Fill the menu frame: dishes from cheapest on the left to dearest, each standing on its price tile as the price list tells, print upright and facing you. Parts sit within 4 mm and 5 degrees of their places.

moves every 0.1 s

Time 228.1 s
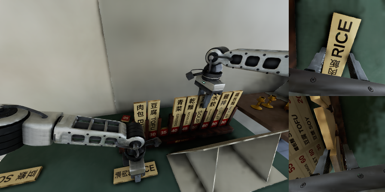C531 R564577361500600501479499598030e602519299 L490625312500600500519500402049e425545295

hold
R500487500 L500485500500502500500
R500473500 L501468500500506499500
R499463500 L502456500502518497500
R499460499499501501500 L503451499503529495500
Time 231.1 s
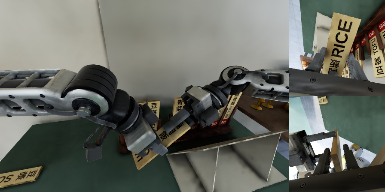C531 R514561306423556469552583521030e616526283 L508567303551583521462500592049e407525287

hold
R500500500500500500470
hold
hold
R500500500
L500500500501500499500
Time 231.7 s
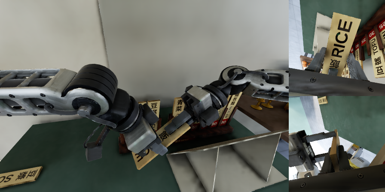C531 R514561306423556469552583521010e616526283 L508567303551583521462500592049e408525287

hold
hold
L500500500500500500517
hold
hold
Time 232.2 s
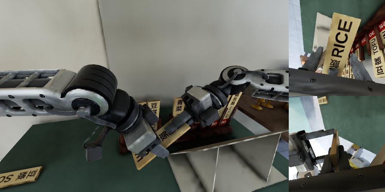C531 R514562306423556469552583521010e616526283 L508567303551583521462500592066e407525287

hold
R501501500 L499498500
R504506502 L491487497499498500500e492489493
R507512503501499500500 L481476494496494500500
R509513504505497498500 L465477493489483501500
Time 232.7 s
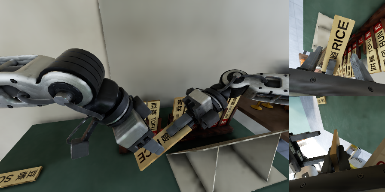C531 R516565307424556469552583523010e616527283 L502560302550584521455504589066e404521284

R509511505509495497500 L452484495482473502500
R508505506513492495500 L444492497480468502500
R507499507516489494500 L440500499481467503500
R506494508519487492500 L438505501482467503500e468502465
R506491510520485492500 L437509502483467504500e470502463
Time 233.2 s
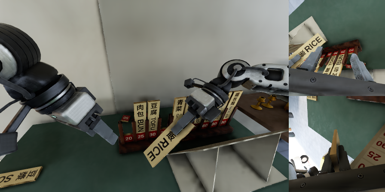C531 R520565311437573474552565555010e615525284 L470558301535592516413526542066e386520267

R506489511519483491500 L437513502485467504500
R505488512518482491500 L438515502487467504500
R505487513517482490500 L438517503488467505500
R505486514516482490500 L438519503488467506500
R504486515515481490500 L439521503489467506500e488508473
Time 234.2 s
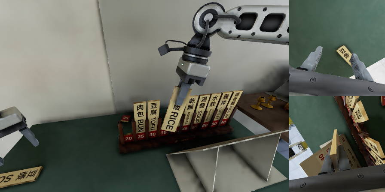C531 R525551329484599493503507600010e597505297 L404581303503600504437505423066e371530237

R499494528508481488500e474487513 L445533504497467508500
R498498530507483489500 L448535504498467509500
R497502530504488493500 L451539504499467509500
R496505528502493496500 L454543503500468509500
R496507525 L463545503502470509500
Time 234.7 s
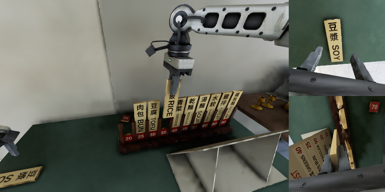C531 R523552345500600499479501598010e584502304 L377602305487599498494497400066e370535236

R496506521 L472546502502474508500
R497505516501500500500 L483540502502481506500
R497504512 L492531502502488504500
R499502507 L498517501502494502500
hold
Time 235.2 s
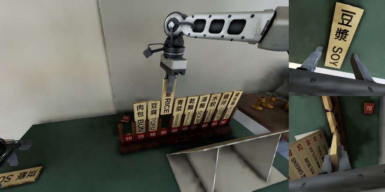C531 R522554352500600500479500598010e579504307 L370619305480598496521500402066e371540241

L501500500500500500500
hold
R500500500
R500503499 L500502499
R500507498 L500504499
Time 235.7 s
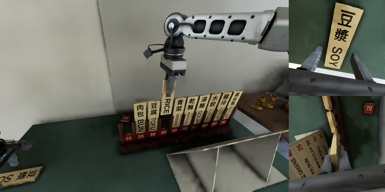C531 R522555351500600500479500598010e579504308 L370619305480598496521500402066e371540241

R500509499 L500507499
R500511500 L500508500
R500517500 L500509500
R500523500e501505502 L500509500
R500532500 L500507500
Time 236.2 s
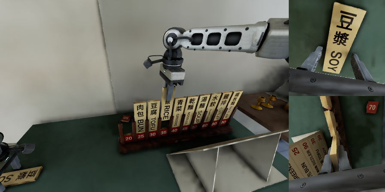C531 R522565351500600500480500598010e580507308 L370624305480598496521500402066e371541242

R499537500 L500505500
R500532500
R500522500 L500501500
R500511499
hold
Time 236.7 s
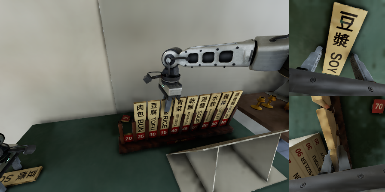C531 R522577351500600500480500598010e581512311 L370625305480598496521500402066e372542242

hold
R500500500500500500520 L500500500500500500470
hold
hold
hold
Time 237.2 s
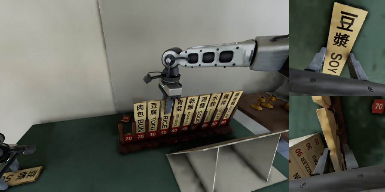C531 R522577351500600500479500598030e581512310 L370625305480598496521500402049e372542242

hold
hold
hold
R500483500 L501485500500500499500
R500465500 L503469501501500497500
R500456499500502501500 L514459502504498492500e496487487
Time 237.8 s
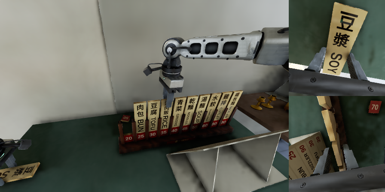C531 R522567351499600500480499598030e581510309 L371616305483599497521501402049e371540240

R497457498499506502500 L528459502506497486500e496488484
R487462491496517506500 L544464504507497480500e496493485
R475470483493528510500 L557472505508496477500e499498489
R464479475490535512500 L564480506508496477500e500500493
R455485469487538513500e495491496 L567486506507496477500e500500497
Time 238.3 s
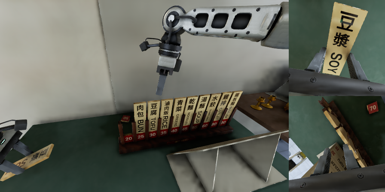C531 R509551342482598493525512596030e579503307 L399600308520597511529505404049e369537233

R450494466484539512500e493492498 L568489506506496478500
R449501466482537511500e491495501 L568491506506497479500
R448511467482534510500e488499504 L569492505506497479500
R448519469482532509500e485501506 L568491505505497480500
R451527472482527507500e482505509 L563490505504498483500
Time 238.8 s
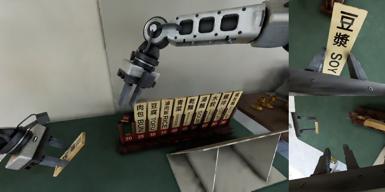C531 R481555324456588482571546553030e573500308 L436594311553581523536503407049e370538236

R457532477484521506500e479508511 L558490504503498485500
R468532483489514504500 L547490503502498489500
R478528489494508502500 L533491502502499493500
R483526493 L518495501501500496500
R484526494500501501500
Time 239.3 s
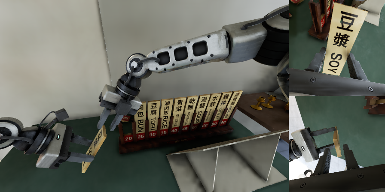C531 R466571317449583479577556532030e563504312 L454590312564572526538500407049e372539244

R483527493
R483528493
R486522495
R491514497
R496507498
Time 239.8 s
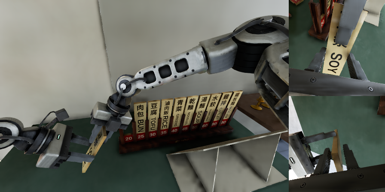C531 R459582314448583479577556532030e554509315 L454590312564572526538500407049e372539244

hold
hold
hold
hold
R500500500500500500470
hold
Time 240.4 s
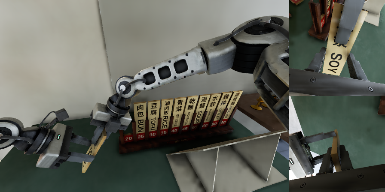C531 R459582314448583479577556532010e553509315 L454590312564572526538500407049e372539244

hold
hold
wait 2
L501500500500500499517
hold
L500500500
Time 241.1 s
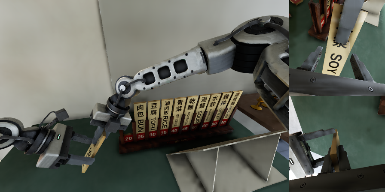C531 R459582314448583479577556532010e553509315 L454590312564572526538500407066e372539244

hold
R506503502501499500500 L498499500
R515510506502497499500 L494496498
R521507509507491498500 L491494497
R520494508513481496500 L490492496
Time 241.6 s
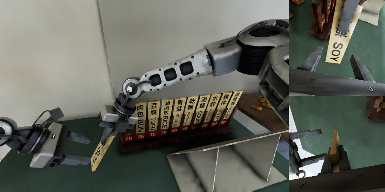C531 R466584317452586480574551544010e557510316 L451589311564572526538500408066e371539241

R516478507519472493500 L490492495
R515465507521466491500 L490493496
R514457508521463490500 L492494497
R513454510519461489500e490477488 L494494499
R512454513516459487500e484480489 L497495500
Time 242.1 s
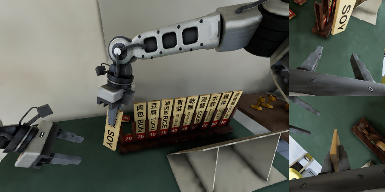C531 R474563322479597491530515594010e555500311 L447585310565572526538500407066e370538237

R511456517514458486500e481486491
R511467525511463487500e481494496
R510485535507473490500e482503501 L500500500
R507499538503484494500
R505506534501493497500
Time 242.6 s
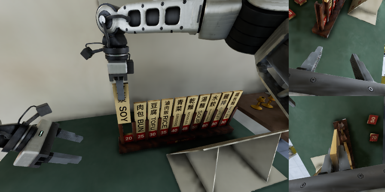C531 R479553338499600499480500598010e546498310 L447584310564572526538500407066e370538236

R504506524
R502503511
hold
hold
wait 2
R499503500
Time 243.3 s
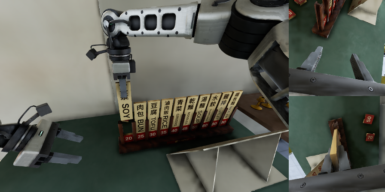C531 R479554342500600500480500598010e545500311 L447584310565572526538500407066e370538236

R499507500
R499510500
R500511500
R500516499
R500523500
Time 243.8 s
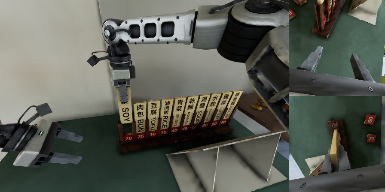C531 R479560342500600500480500598010e545503312 L447584310565572526538500407066e370538236

R500532500
R500538500
R500532500
R500522500
R500510500e499501501
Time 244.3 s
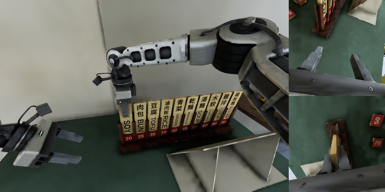C531 R479576342500600500480500598010e545509315 L447584310565572526538500407066e370538236

R500503500
hold
hold
R500500500500499500520
hold
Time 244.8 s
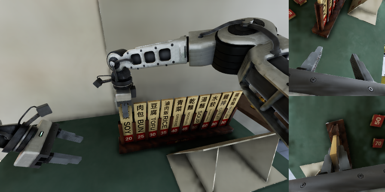C531 R479577342500600500479500598021e545509315 L447585310565572526538500407066e370538236

hold
hold
hold
hold
R500485500500501500540 L500503496499498499514
R500469500500501500540 L500507492497496497500
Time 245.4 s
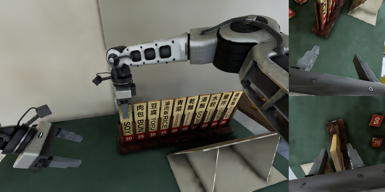C531 R479573342500600500480500598059e545508315 L447585308565571527540498408080e370538236

R500454499500502501536 L499509489495495496500
R502448498500506502500 L499509489494493495500
R510450494500519506500 L500509488492491493500
R518457488499531509500e535474484 L501510487491491492500
R525468481498537512500 L500510488491491493500
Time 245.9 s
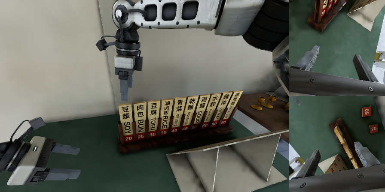C531 R485547339489599502514500599080e554496309 L447591302569567527552480417080e369540229

R530478477496539513500 L500510488492492493500
R535487475493539513500 L500509489493493494500
R538492474492539513500 L500508491494494495500
R539494472491537512500e559501469 L500507492495496497500
R540494471489535512500e557507466 L500506493497498498500
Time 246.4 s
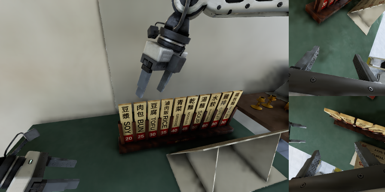C531 R505541324467594505574522564080e586493295 L447595297572564527558466426080e369541224

R539494472489531512500e553515466 L500503496499499499500
R536494475490526510500e547525471
R530493480491519507500e535527480
R522493486494513504500e523521486
R512496493497506501500
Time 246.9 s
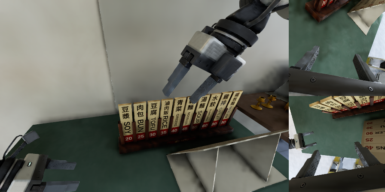C531 R520538313455589507587542527080e609504281 L447596296572563527558465427080e369541223

R504499498499502500500
R500500500
hold
hold
hold
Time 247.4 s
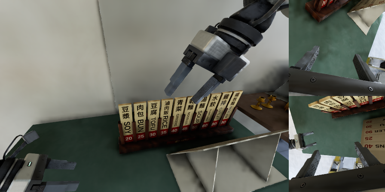C531 R521538312455589507587542526080e610505281 L447596296572563527558465426080e369541223

hold
hold
hold
hold
hold
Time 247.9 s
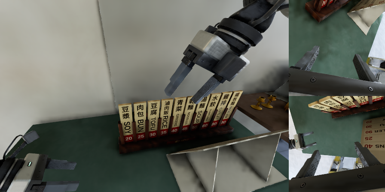C531 R521538313455589507587542526080e610505281 L447596296572563527558465426080e369541223

done
